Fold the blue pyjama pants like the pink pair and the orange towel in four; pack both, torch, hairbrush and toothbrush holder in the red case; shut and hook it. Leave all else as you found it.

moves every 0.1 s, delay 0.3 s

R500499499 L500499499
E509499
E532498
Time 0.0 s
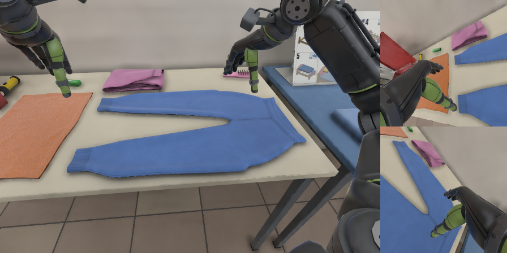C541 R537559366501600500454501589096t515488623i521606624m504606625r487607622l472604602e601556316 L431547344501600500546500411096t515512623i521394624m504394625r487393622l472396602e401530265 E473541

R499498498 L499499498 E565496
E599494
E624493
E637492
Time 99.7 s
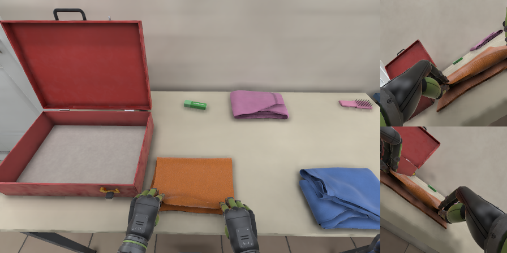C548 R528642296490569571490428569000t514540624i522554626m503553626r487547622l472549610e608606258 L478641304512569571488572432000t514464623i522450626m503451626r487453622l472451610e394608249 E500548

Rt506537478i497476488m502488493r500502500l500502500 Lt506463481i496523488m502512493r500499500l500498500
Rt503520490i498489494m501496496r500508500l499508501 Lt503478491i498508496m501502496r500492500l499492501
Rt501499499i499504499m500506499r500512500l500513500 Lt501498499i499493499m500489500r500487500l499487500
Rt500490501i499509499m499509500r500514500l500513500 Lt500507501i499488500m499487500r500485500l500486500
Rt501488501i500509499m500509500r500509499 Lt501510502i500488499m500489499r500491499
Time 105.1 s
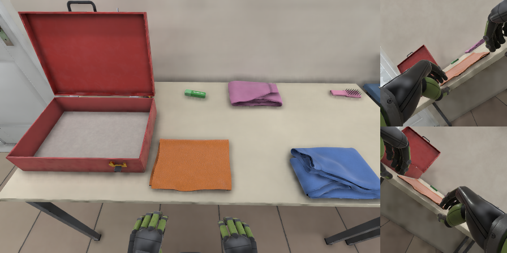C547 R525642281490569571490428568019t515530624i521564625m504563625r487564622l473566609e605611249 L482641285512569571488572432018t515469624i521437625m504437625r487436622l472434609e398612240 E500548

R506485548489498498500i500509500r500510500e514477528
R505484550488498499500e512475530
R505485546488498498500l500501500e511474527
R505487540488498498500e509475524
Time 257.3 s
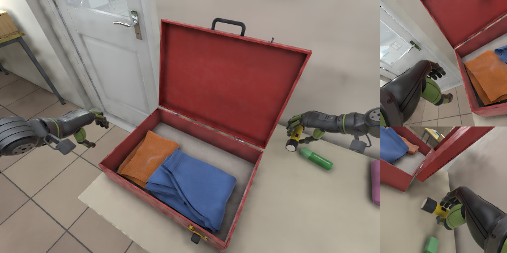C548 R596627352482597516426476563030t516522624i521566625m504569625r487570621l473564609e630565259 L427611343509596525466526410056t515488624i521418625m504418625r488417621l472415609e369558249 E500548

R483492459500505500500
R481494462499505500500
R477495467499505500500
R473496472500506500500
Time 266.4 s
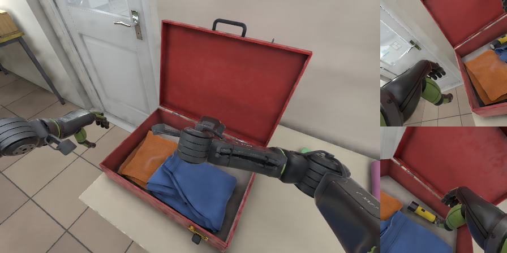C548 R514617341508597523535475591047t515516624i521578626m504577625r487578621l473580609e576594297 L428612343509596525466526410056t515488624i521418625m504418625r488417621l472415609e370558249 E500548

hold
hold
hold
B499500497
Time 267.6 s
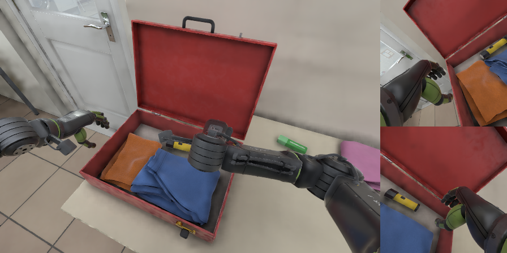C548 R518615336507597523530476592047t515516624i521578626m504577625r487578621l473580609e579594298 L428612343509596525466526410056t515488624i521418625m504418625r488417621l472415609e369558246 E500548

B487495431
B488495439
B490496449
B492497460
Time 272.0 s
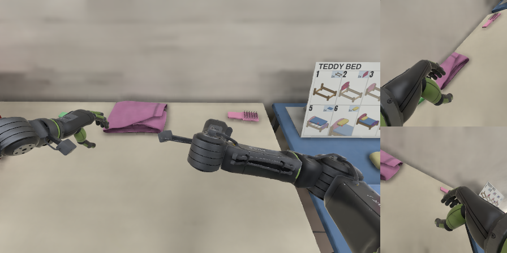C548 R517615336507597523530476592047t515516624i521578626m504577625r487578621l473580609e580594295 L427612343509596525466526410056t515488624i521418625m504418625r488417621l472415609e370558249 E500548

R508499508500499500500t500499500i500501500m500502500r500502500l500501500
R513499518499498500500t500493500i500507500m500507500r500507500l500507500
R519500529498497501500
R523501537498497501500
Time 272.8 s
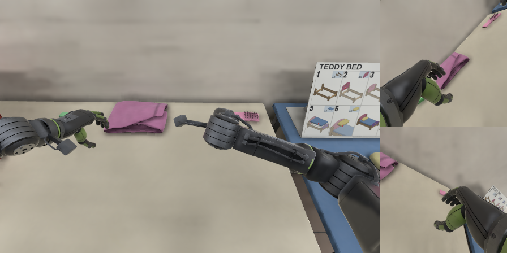C548 R526615350506598520526479594060t515510624i521584626m504584625r487584621l473587609e588591294 L427612343509596525466526410056t515488624i521418625m504418625r488417621l472415609e370558250 E500548

R524505537499496501500
R523507536498496501500
R524510535498496501500e501492504
R524512535498496500500e499492505
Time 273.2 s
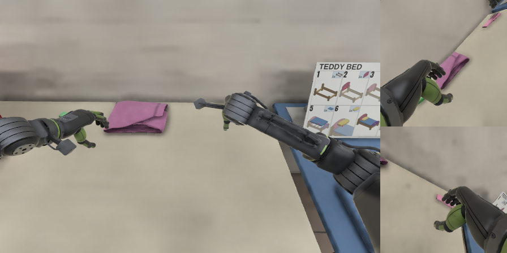C548 R535617365504598517522482596060t515509624i521584626m504584625r487584621l473587609e594586294 L427612343509596525466526410056t515488624i521418625m504418625r488417621l472415609e370558249 E500548

R523517534498496500500
R521522532498496501500
R519523528498497501500
R516522524498497500500
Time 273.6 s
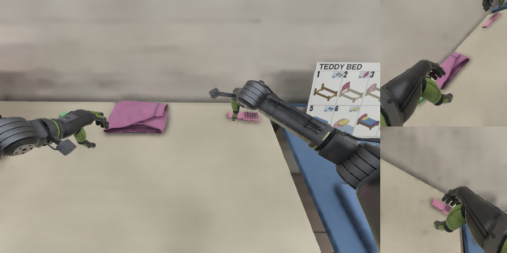C548 R546623382502599513515487598060t515509624i521584626m504584625r487584621l473587609e595583295 L427612343509596525466526410056t515488624i521418625m504418625r488417621l472415609e370558249 E500548

R512518518499498500500
R508513512500498500500
R504506505500499500500
hold
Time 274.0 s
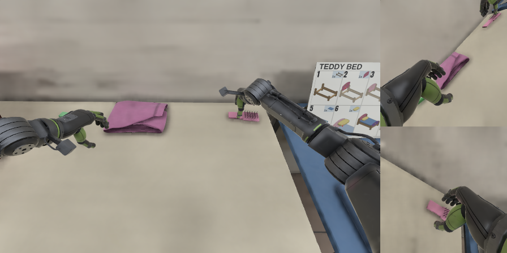C548 R554633394501600509511491599060t515509624i521584626m504584625r487584621l473587609e590583298 L427612343509596525466526410056t515488624i521418625m504418625r488417621l472415609e370558249 E500548

hold
R501501502500500500500
R501504506499500500500
R501507509
R502510510499500500500
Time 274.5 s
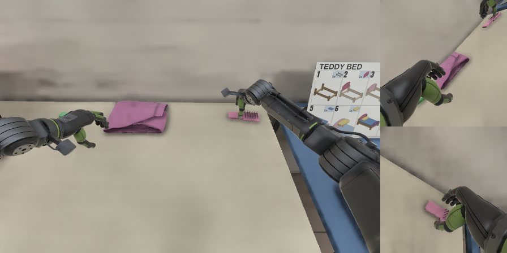C548 R555635396500600509510491599060t515509624i521584626m504584625r487584621l473587609e587583299 L427612343509596525466526410056t515488624i521418625m504418625r488417621l472415609e370558249 E500548

R501512507498500500500
R501513504
R501513501
R501512500
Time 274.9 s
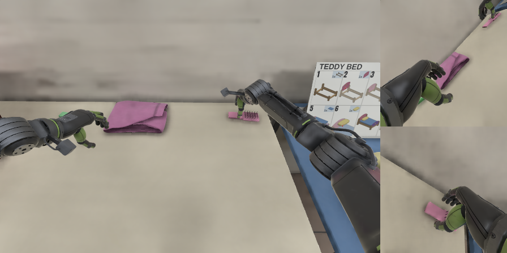C548 R556639400500600507509493599060t515509624i521584626m504584625r487584621l473587609e582582301 L427612343509596525466526410056t515488624i521418625m504418625r488417621l472415609e370558249 E500548

R501509499
R501506499
hold
hold
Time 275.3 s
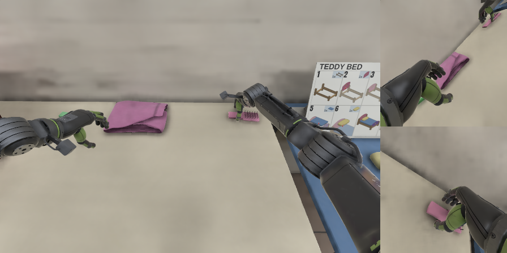C548 R556645402501600505509494599060t515509624i521584626m504584625r487584621l473587609e576583303 L427612343509596525466526410056t515488624i521418625m504418625r488417621l472415609e370558249 E500548

hold
R501500498
R501501499
R501502499
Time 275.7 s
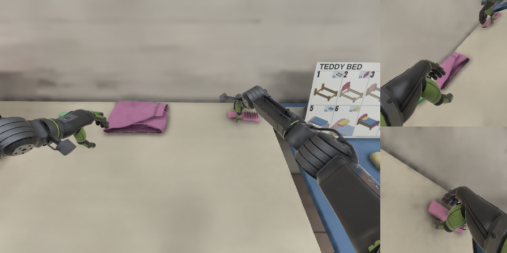C548 R556647402501600506509494599060t515509624i521584626m504584625r487584621l473587609e575584303 L427612343509596525466526410056t515488624i521418625m504418625r488417621l472415609e370558249 E500548

R500502499
R500502498
R500502499
R501499499
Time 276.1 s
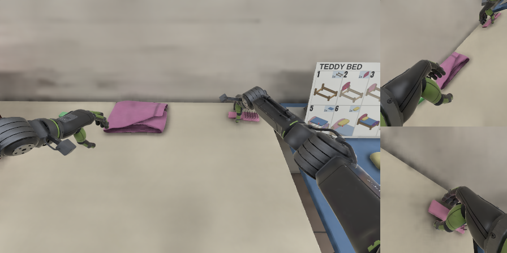C548 R556648402501600506509494599060t515509624i521584626m504584625r487584621l473587609e575584303 L427612343509596525466526410056t515488624i521418625m504418625r488417621l472415609e370558249 E500548

hold
hold
hold
hold
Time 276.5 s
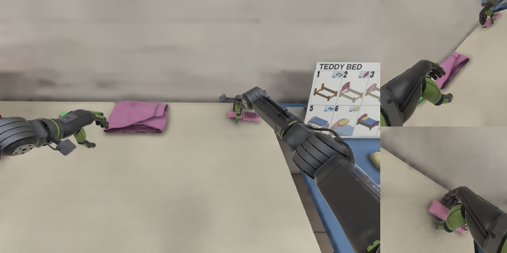C548 R556648402501600505509495599060t515509624i521584626m504584625r487584621l473587609e574584303 L427612343509596525466526410056t515488624i521418625m504418625r488417621l472415609e370558249 E500548

Rt500501500
Rt500507500i500496500m500495500r500495500l500496500
R501499498499500500500
Ri500496500m500495500r500495500l500497500
R500499499499500500500t500504500i500495500m500495500r500495500l500497500
Rt500504500i500495500m500495500r500495500l500497500
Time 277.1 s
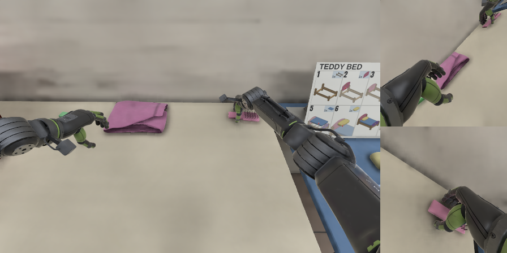C548 R556648402501600505509495599055t515512624i521582626m504582625r487582621l473585610e574584303 L427612343509596525466526410056t515488624i521418625m504418625r488417621l472415609e370558249 E500548

R501499499499500501500i500495500m500495500r500495500l500497500
R501499499499500501500t500504500i500494500m500495500r500495500l499497500
R500499499499500500500t500499500i500494500m500495500r500501500l499497500
R500499499499500500500i500494500m500495500l500497500
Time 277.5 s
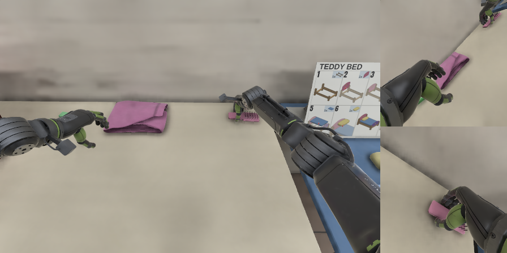C548 R556648402501600504509496599044t515517624i521577626m504575625r487576621l473581610e573583303 L427612343509596525466526410056t515488624i521418625m504418625r488417621l472415609e370558249 E500548

Ri500494500m500495500l500496500
Ri500494500m500495500l500496500
Rt500501500i500498500m500499500l500495500
Rt500511499i500496499m500499499r501499500l500490500
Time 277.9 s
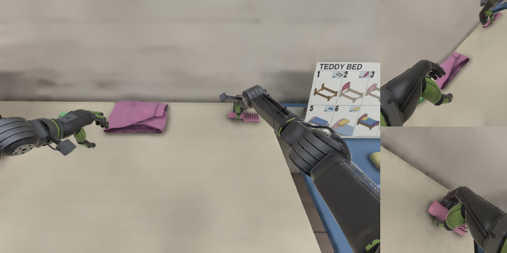C548 R556648402500600502509498600039t515516625i521570626m504570625r487576621l472577610e572583304 L427612343509596525466526410056t515488624i521418625m504418625r488417621l472415609e370558249 E500548

Rt501521496i500492497m500498498r501498500
Rt502526494i500488496m500495498r500497500
Rt502523495m500493498
Rt501523495i499485496m500491498r500497500l500497499
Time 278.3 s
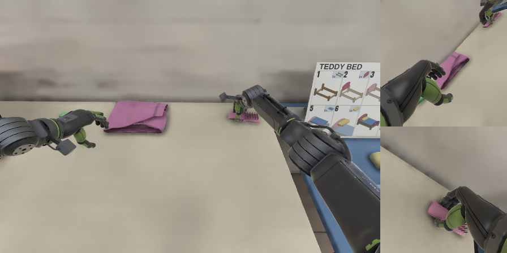C548 R556648402500600502509498600037t515516625i521567626m504568626r487577621l472570610e572582304 L427612343509596525466526410056t515488624i521418625m504418625r488417621l472415609e370558249 E500548

hold
hold
hold
hold
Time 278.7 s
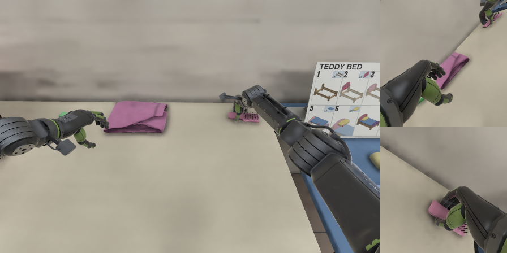C548 R556648402500600502509498600034t516518624i521568626m504568625r488573622l472565609e572583304 L427612343509596525466526410056t515488624i521418625m504418625r488417621l472415609e370558249 E500548

hold
R502498498
hold
R501499498
Rt500524494m501493497r500498500l501500500
hold
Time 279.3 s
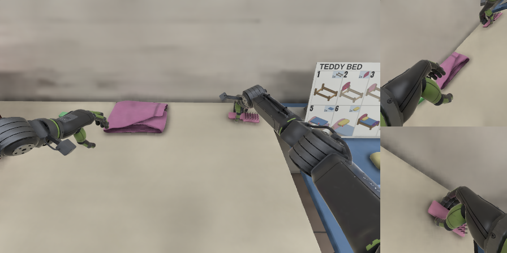C548 R556648402500600502509498600034t516518624i520568626m504567625r488573622l472564609e572583304 L427612343509596525466526410056t515488624i521418625m504418625r488417621l472415609e370558249 E500548

R500497498
R501490498
R501482497501500500500
R500473494502500499500
R498468489502499499500
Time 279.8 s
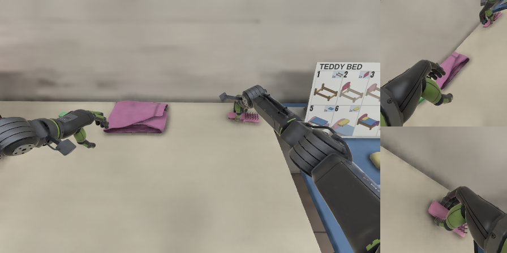C548 R556648402500600502509498600034t516518624i520568626m504567625r488573622l473565609e572583304 L427612343509596525466526410056t515488624i521418625m504418625r488417621l472415609e370558249 E500548

R495468482503499500500
R492470474503499500500
R489474467502498500500
R486476464502498500500e526500486
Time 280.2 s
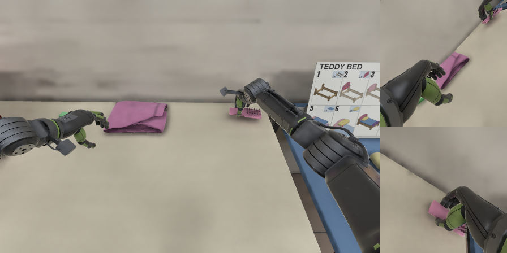C548 R555640400501600504509496599034t516518624i520568626m504567625r488573622l473565609e581582302 L427612343509596525466526410056t515488624i521418625m504418625r488417621l472415609e370558249 E500548

R486481463502498500500e522500487
R486484464502498500500e518501488
R485486464502498500500
R485488464502498500500t499524494m500493498r500497499
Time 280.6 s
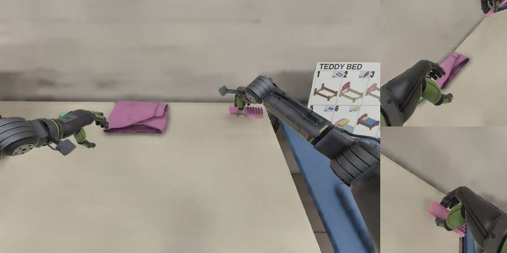C548 R551627389501600508507492599034t516518624i520568626m504567625r488573622l473565609e594583296 L427612343509596525466526410056t515488624i521418625m504418625r488417621l472415609e370558249 E500548

R484489465502498500500
R483490465502498500500
R484493467502498500500
R486495470502498500500
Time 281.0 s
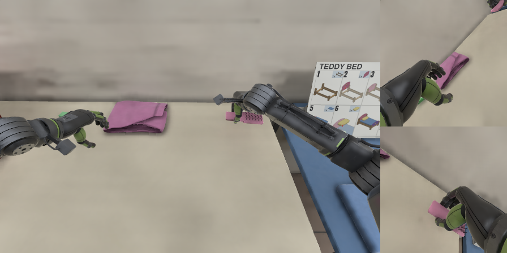C548 R545621374501599513505487599034t516518624i520568626m504567625r488573622l473565609e601584290 L427612343509596525466526410056t515488624i521418625m504418625r488417621l472415609e370558249 E500548

R489497477
R493498484500499500500l499500500e501500499
R496500491500499500500e501498500
hold
